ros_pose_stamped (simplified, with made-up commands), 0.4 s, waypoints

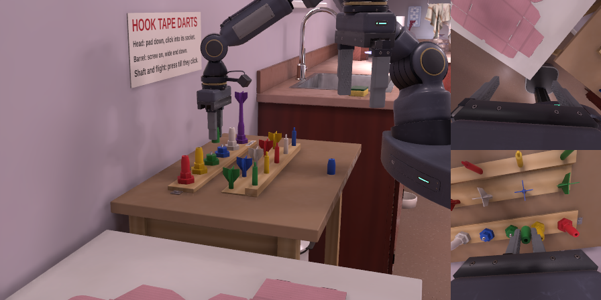R 565 -299 951, -1 0 -100, 56 83 0, 21. L 431 270 1139, 0 0 -100, 0 -100 0, 110. Camera 781 1034 1266, -17 -95 -26, -98 18 0
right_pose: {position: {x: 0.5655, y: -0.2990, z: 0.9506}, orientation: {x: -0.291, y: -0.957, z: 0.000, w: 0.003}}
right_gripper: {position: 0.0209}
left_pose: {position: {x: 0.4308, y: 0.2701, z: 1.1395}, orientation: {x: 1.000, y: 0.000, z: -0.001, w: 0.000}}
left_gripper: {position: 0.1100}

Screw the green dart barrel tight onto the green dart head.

right_pose: {position: {x: 0.5664, y: -0.3359, z: 0.9503}, orientation: {x: -0.131, y: -0.991, z: 0.000, w: 0.000}}
right_gripper: {position: 0.0000}
left_pose: {position: {x: 0.4308, y: 0.2705, z: 1.1393}, orientation: {x: 1.000, y: 0.000, z: -0.001, w: 0.000}}
